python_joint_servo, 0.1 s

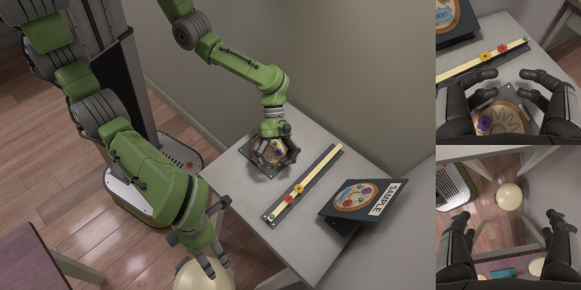R joints 17 -11 66 58 131 139 133, 509 -310 135, 10 5 -99, 93 -37 7, 126, tips 18 -74 147, 18 74 147, -18 74 147, -18 -74 147. L joints -7 -20 53 60 54 -69 61, 573 8 63, 49 -56 -67, -73 -68 4, 31, tips 18 24 130, 18 -23 131, -18 -25 131, -18 23 131. Torso joints 745. Base. Camera 596 -431 775, -25 48 -84, 85 53 5
right.servo_j([0.297, -0.194, 1.155, 1.015, 2.288, 2.428, 2.317])
right.gripper.move(0.126)
right.move_thumb(0.018, -0.074, 0.147)
right.move_index(0.018, 0.074, 0.147)
right.move_middle(-0.018, 0.074, 0.147)
right.move_ring(-0.018, -0.074, 0.147)
left.servo_j([-0.128, -0.345, 0.920, 1.051, 0.948, -1.202, 1.060])
left.gripper.move(0.031)
left.move_thumb(0.018, 0.024, 0.130)
left.move_index(0.018, -0.023, 0.131)
left.move_middle(-0.018, -0.025, 0.131)
left.move_ring(-0.018, 0.023, 0.131)
torso.move(0.745)
base.move(0.000, 0.000, 0.000)

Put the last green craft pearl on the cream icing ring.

right.servo_j([0.298, -0.195, 1.155, 1.015, 2.289, 2.428, 2.317])
left.servo_j([-0.227, -0.219, 0.887, 0.959, 0.888, -1.147, 1.101])
left.gripper.move(0.032)
left.move_index(0.018, -0.024, 0.131)
left.move_ring(-0.018, 0.024, 0.131)
